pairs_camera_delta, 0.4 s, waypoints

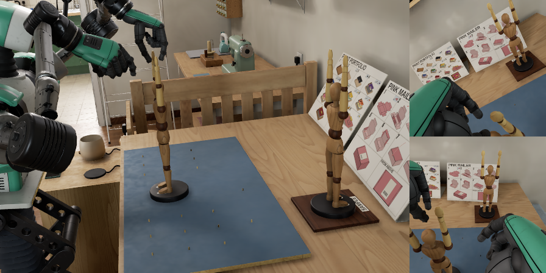R -220 -160 1153, 16 55 82, 98 0 -19, 47, tips 15 4 124, 15 89 125, 6 44 74, -10 41 66, -21 39 59. L -135 -217 1257, 15 95 27, -97 20 -17, 8, tips 15 -30 125, 15 -63 125, 6 -44 72, -10 -41 64, -21 -39 57. Base. Camera 679, -7 -93 -36

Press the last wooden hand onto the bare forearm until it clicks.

R: position x=+0 y=+0 z=+0 grip=-1 thumb thumb_x=+0 thumb_y=+1 thumb_z=+0 index index_x=+0 index_y=+0 index_z=+0 middle middle_x=+0 middle_y=+0 middle_z=+1 ring ring_x=+0 ring_y=+0 ring_z=+0 little little_x=+0 little_y=+0 little_z=+0 | L: position x=-59 y=-4 z=+21 rotation rx=-1.8 ry=+1.6 rz=+1.8 grip=+33 thumb thumb_x=+0 thumb_y=+24 thumb_z=+0 index index_x=+0 index_y=-24 index_z=+0 middle middle_x=+0 middle_y=+0 middle_z=+2 ring ring_x=+0 ring_y=+1 ring_z=+2 little little_x=+0 little_y=+0 little_z=+2 | base forward=+0 left=+0 turn_left=+0.0
